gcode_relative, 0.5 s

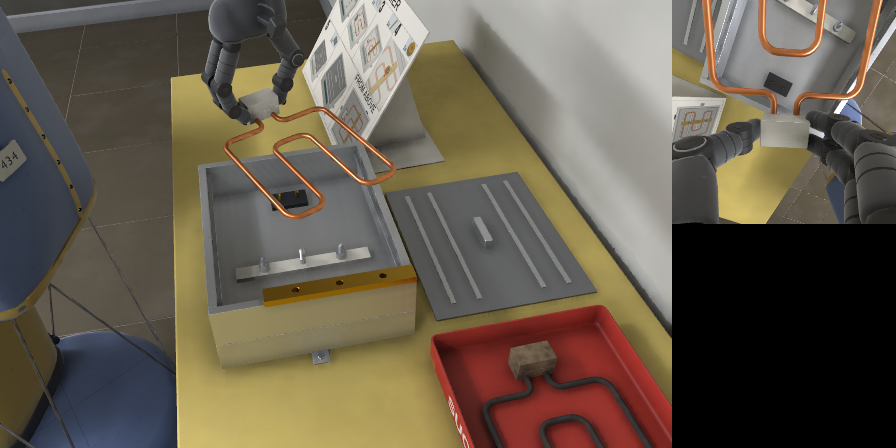R 564 -2 1055, -1 0 -100, -77 -64 1, 45, tips 0 -34 176, 15 34 178, -15 34 178. Camera 795 -886 1580, -11 75 -65, 99 10 -5

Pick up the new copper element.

G91 G1 X28.1 Y-12.1 Z-29.3 A0.0 B-0.3 C-19.1 S30.3
